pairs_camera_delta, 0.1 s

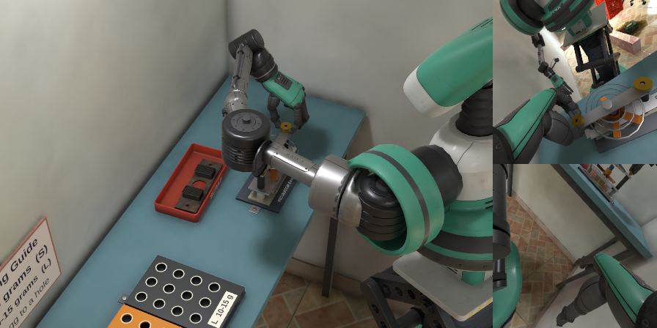R 465 98 1945, 0 71 70, -99 -12 12, 96, tips 15 -12 123, 21 106 124, 4 106 125, -12 107 122, -28 104 102. L 94 -92 1814, 1 71 71, -93 -25 27, 19, tips 16 -29 125, 23 -63 125, 7 -63 125, -10 -43 56, -22 -42 51. Base. Camera 2123, 0 -71 -70

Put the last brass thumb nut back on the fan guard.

R: position x=+0 y=+0 z=+0 rotation rx=+0.0 ry=+0.0 rz=+0.0 thumb thumb_x=+0 thumb_y=+0 thumb_z=+0 middle middle_x=+0 middle_y=+0 middle_z=+0 ring ring_x=+0 ring_y=+0 ring_z=+0 little little_x=+0 little_y=+0 little_z=+0 | L: position x=+0 y=+0 z=+0 rotation rx=-0.5 ry=+0.0 rz=+0.7 grip=+2 thumb thumb_x=+0 thumb_y=+0 thumb_z=+0 index index_x=+0 index_y=-2 index_z=+0 middle middle_x=+0 middle_y=-2 middle_z=+0 ring ring_x=+0 ring_y=+0 ring_z=+0 little little_x=+0 little_y=+0 little_z=+0 | base forward=+0 left=+0 turn_left=+0.0
